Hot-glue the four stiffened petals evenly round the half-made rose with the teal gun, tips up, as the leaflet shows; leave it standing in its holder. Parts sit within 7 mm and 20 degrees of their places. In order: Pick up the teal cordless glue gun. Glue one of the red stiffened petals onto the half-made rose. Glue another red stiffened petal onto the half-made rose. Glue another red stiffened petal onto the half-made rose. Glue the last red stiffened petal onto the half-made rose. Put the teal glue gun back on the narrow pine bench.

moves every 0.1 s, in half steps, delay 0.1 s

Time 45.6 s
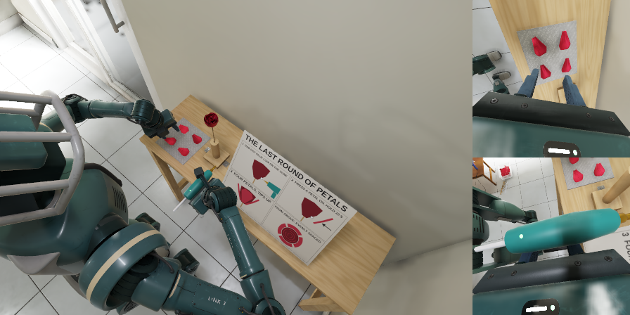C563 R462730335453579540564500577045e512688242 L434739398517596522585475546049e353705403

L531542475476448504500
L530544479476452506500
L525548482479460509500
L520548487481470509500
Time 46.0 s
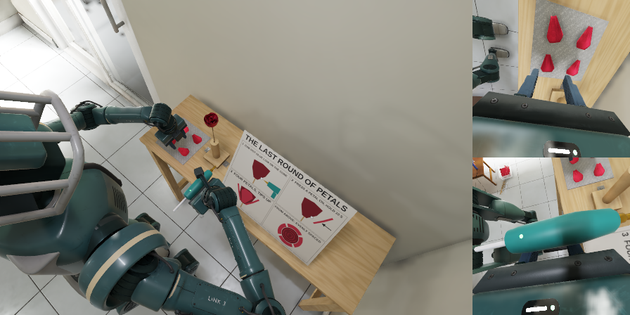C563 R462730335453579540564500576045e512688242 L440748393506599510564488576049e363710399

L512544495485482511500
L506536502492494508500
L502520501497500505500
L500508500
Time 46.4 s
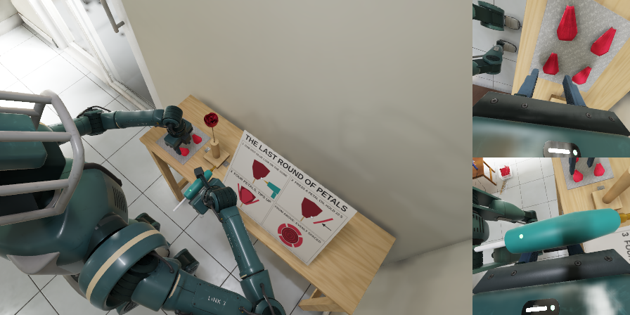C563 R462730335453579540564500577045e512688242 L443757392499600501555500583049e369713396

hold
hold
L502518499
L503534497500502500496
L503542497
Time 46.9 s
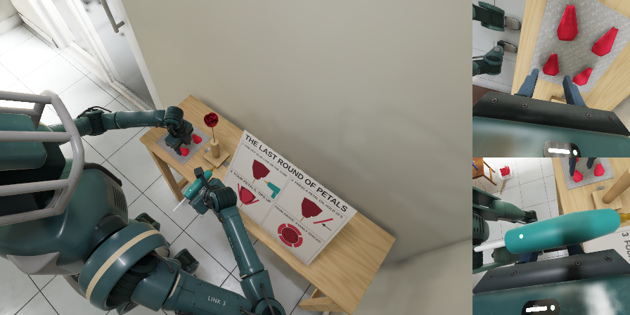C563 R462730335453579540564500577045e512688242 L443758392498600501555500583049e369713395

L502534499
L502528499
L502520499
hold
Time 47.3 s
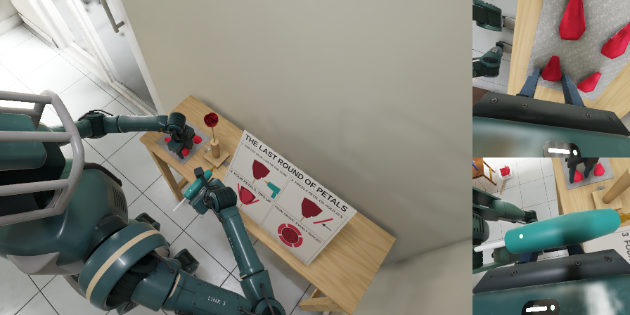C563 R462730335453579540564500577045e512688242 L443766392498600501556500583045e370715393

hold
hold
L498504499500500500497
L498498499
L498498499500500500496
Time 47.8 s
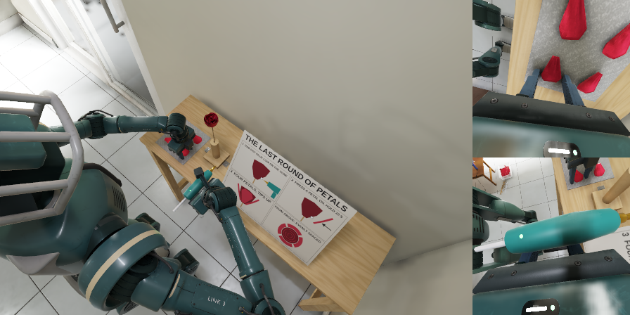C563 R462730335453579540564500576045e512688242 L443766392499600501556500583045e369715393

L500498500
L500498500500500500497
hold
hold
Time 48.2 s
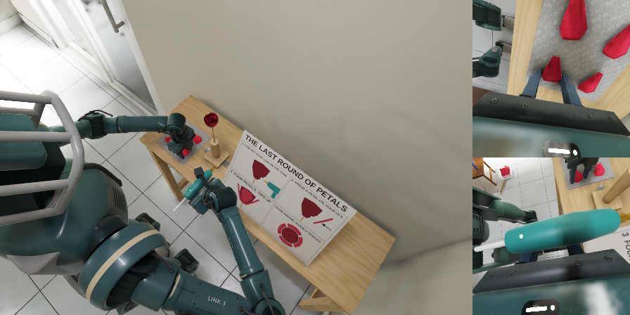C563 R462730335453579540564500577045e512688242 L443766391498600501556500583039e369715393

hold
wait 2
L500500500500500500497
L500500500500500500496
L500500500500500500509
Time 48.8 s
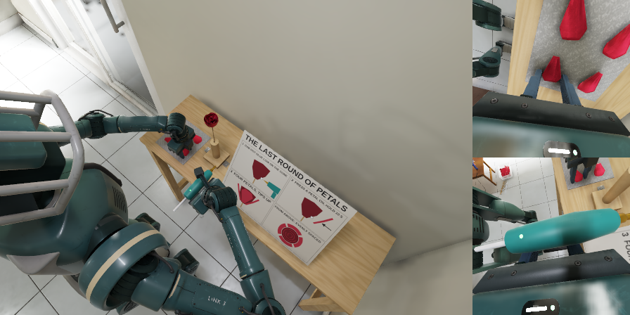C563 R462730335453579540564500577045e512688242 L443766391498600501556500583036e369715393

L500500500500500500497
hold
hold
hold
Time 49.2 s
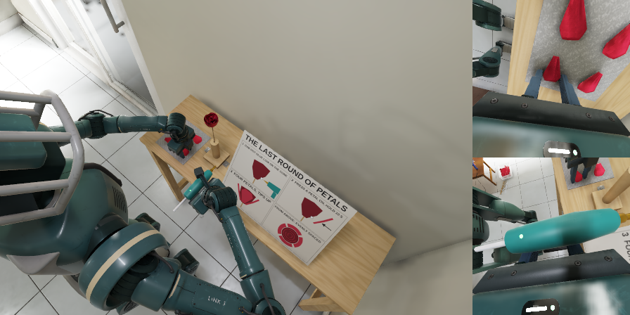C563 R462730335453579540564500577045e512688242 L443766391498600501556500583034e369715393

hold
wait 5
R498498516502500499500 L500482500
R493498535505500497500 L502462501502504499500
R489500559508500494500 L504448507512516493500
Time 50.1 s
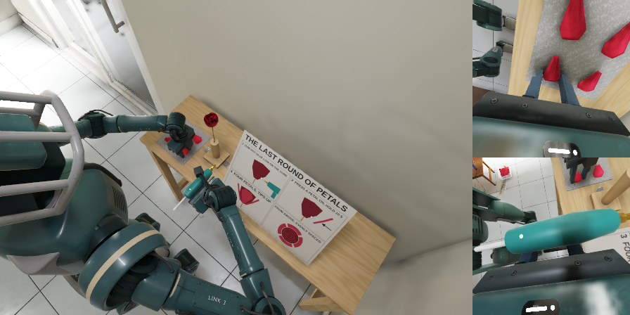C563 R461730337453579541564499577045e512688243 L443763391498600501556500583033e369715394

R487500575508500492500 L507446512520530489500
R484498591511502490500 L509446515527540484500
R483496597513502489500 L513446514529544483500
R484498585511500488500 L512444511531548485500
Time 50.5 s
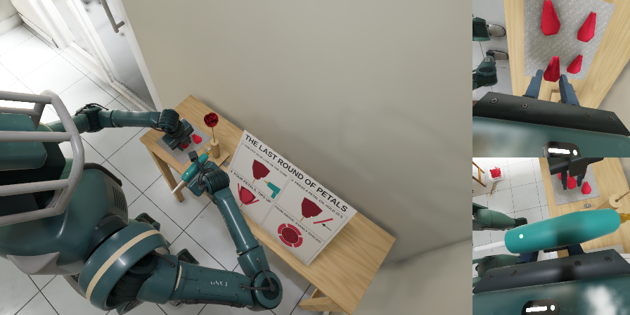C563 R458730354458578546564490576045e512696257 L445752394510598515572483567033e367711398

R488498569510500492500 L512440509530550489500
R491498551507500496500 L513434505528552497500
R493498533505500497500 L512432501526552503500
R498498516 L512430495521552507500
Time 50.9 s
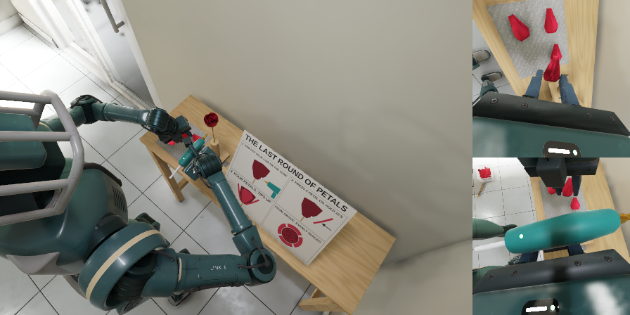C563 R455730367462578550563482575045e510701272 L448739396524593529589467532033e365705403

L511430490517554513500
L512430487511554520500
L511430480507554522500e537434526
L510428476500554525500e539418527
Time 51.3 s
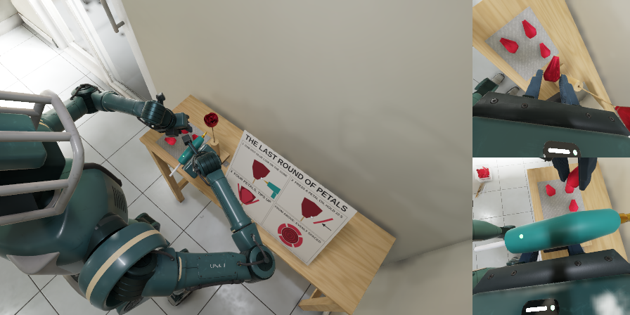C563 R455730368462577551563481575045e509701273 L450725393526592529597476492033e369696407

L510428471495552526500e537406524
L509432467491552527500e539398516
L507436467487550526500e535406509
L506442469486542523500e532412502
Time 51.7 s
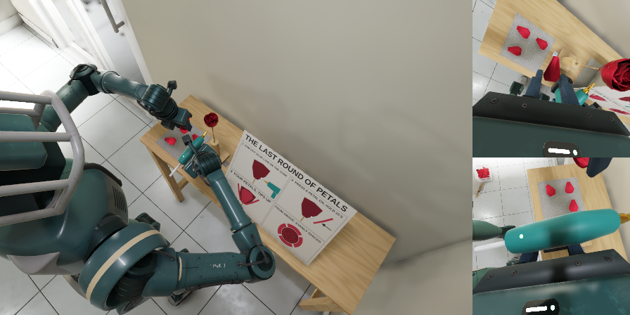C563 R455730368462577551563481575045e510701273 L452711387517597518590492456033e377677412

L505452474489534520500e525426498
L503464480492526514500e522448495
L502474486493518511500
hold
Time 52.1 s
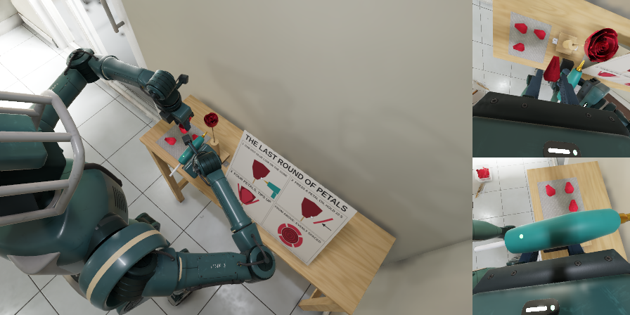C563 R455730368462577551563481575045e510701273 L453701382507599508578500437033e383662412

L501496498498502501500
hold
hold
R501494504
R504488507
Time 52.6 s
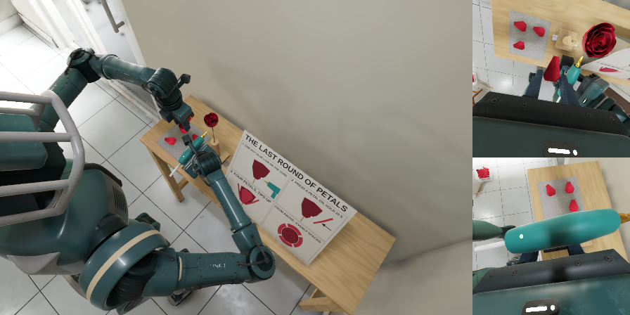C563 R455730368462577551563481575045e510701273 L453700382506600506576500435033e384661412

R504486509
R504488509
hold
R501496502
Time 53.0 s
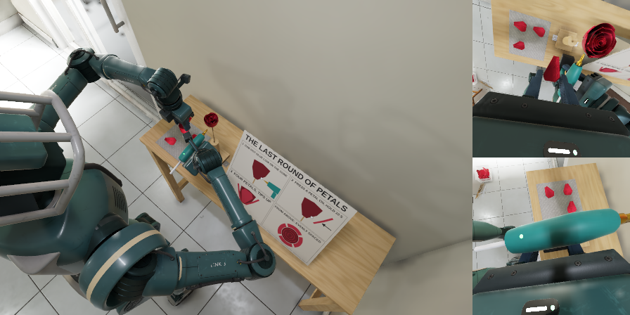C563 R456728370462577551563481575045e510701275 L453701382506600506576500435033e384661412

hold
hold
R500498500501500498497
R500498500501500498508
R500498500500500500497
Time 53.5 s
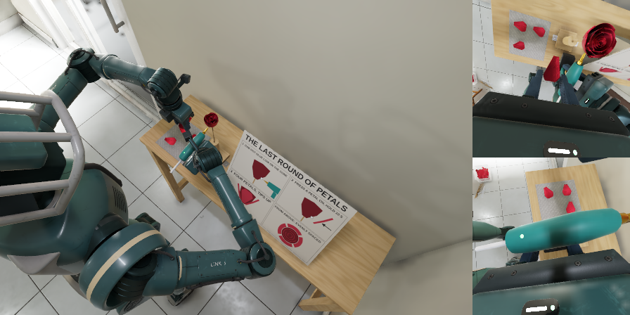C563 R456727370463578551563481575044e510700276 L453701382506600506576500435033e384661412

hold
R500500500
hold
hold
hold
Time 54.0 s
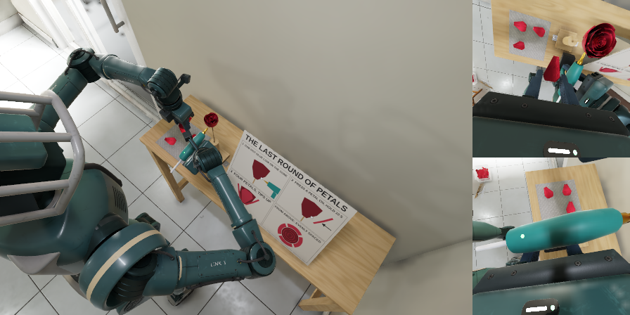C563 R456727370463578551563481575042e510700276 L453701382506600506576500435033e384661412

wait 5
R499496498
R499494498
R499494498
R499494498
R499494498
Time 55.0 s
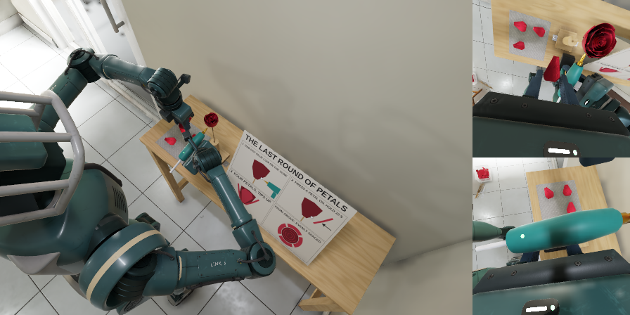C563 R456727370463578551563481575042e510700276 L453701382506600506576500435033e384661412

R499494498
R499494498
hold
R499494498
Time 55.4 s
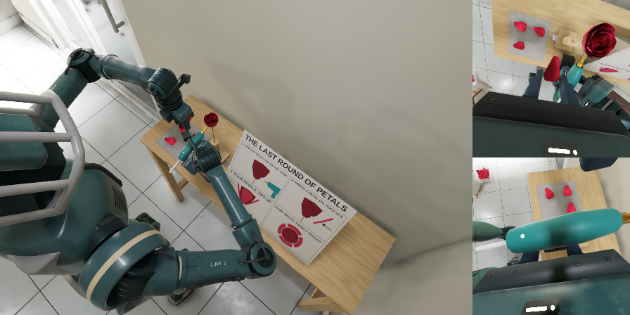C563 R456726369463578551563481575042e510700276 L453701382506600506576500435033e384661412

R499494498
R499494498
R500494500
R498494499
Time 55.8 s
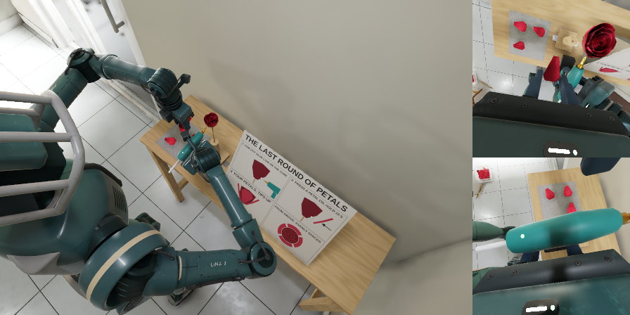C563 R455725369463578551563481575042e510700276 L453701382506600506576500435033e384661412

hold
hold
hold
R500498500502500501496
R500498500502500501509
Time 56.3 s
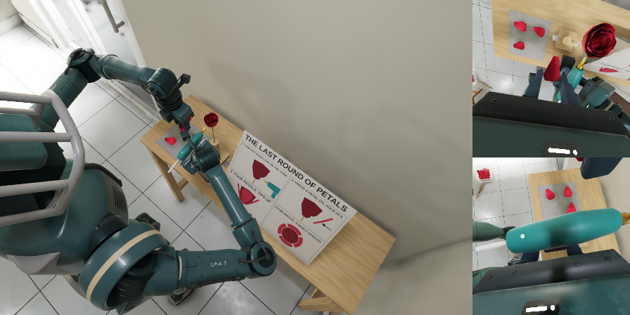C563 R455724369463578551563481575041e510700276 L453701382506600506576500435033e384661412

R501498498500500500497
hold
hold
R500498500500502500496
R500498500500502500509
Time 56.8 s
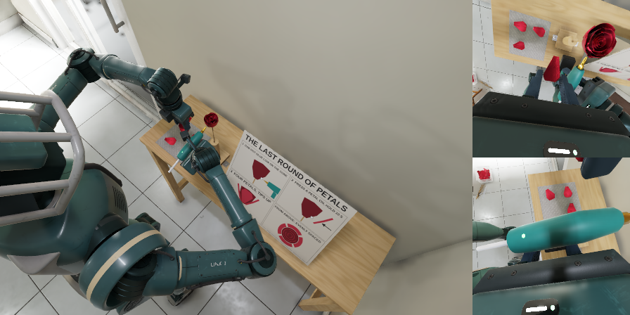C563 R455724369463577551563481575039e510700276 L453701382506600506576500435033e384661412

hold
R500500500
hold
hold
hold
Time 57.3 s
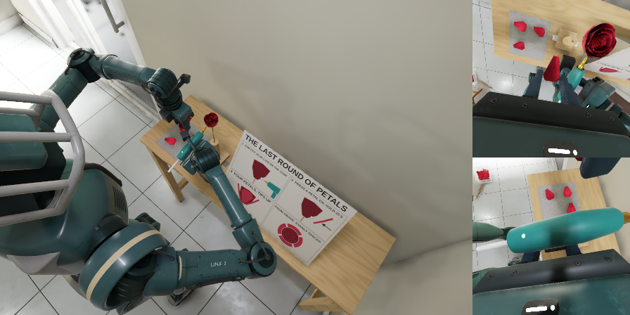C563 R455724369463577551564481575040e510700276 L453701382506600506576500435033e384661412

R500498500500500500509
hold
R500498500500500500509
hold
R500498500500500500509
hold
R500498500502500501509
hold
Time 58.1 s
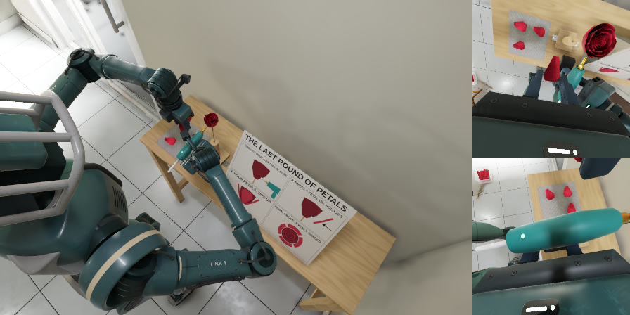C563 R455724369463578551564481575042e510700276 L453701382506600506576500435033e384661412

R501500498500500500509
hold
R500500500500500500509
R500498500
R500498500501500498509
hold
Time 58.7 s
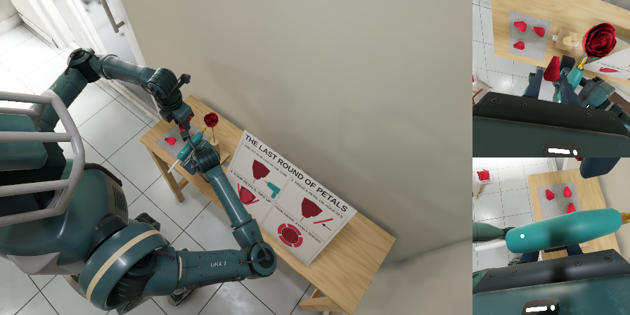C563 R455724369463577551564481575043e510700275 L453701382506600506576500435033e384661412

R500498500500498500509
hold
R500498500500500500509
hold
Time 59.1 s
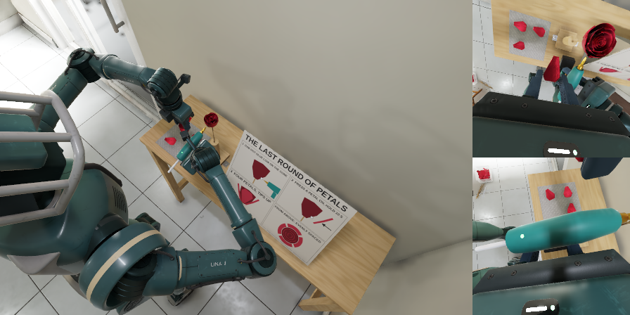C563 R455724369463577551563481575043e510700276 L453701382506600506576500435033e384661412

R500498500500500500509
hold
R500498500500500500509
hold
R500500500502500501509
hold
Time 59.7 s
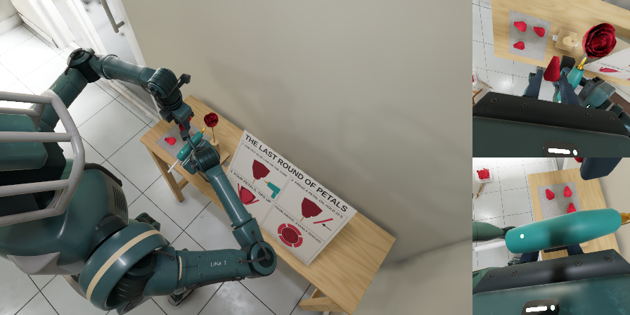C563 R455724369463578551563481575044e510699276 L453701382506600506576500435033e384661412

R501500498500500500509
R501504498 L505504495
R497516495500500500509 L513512489
R496528493 L524520477
